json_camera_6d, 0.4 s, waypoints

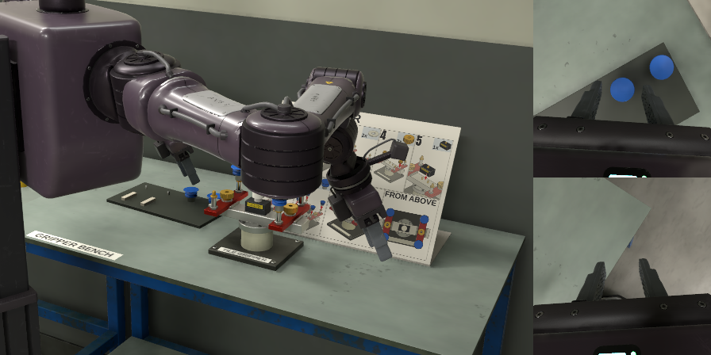R 183 112 1248, 39 83 39, 19 35 -92, 43. L -185 -7 1843, 34 81 48, 42 33 -85, 52. Base. Camera 714, 3 -94 -35
{"right": {"position": [0.183, 0.112, 1.248], "rotation": [0.903, -0.429, 0.020, 0.186, 0.349, -0.919], "gripper": 0.043}, "left": {"position": [-0.185, -0.007, 1.843], "rotation": [0.842, -0.489, 0.227, 0.419, 0.328, -0.847], "gripper": 0.052}, "base": [0.000, 0.000, 0.000]}

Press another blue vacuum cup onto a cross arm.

{"right": {"position": [0.184, 0.111, 1.249], "rotation": [0.903, -0.429, 0.020, 0.186, 0.348, -0.919], "gripper": 0.043}, "left": {"position": [-0.186, 0.034, 1.857], "rotation": [0.842, -0.489, 0.228, 0.419, 0.328, -0.847], "gripper": 0.052}, "base": [0.000, 0.000, 0.000]}
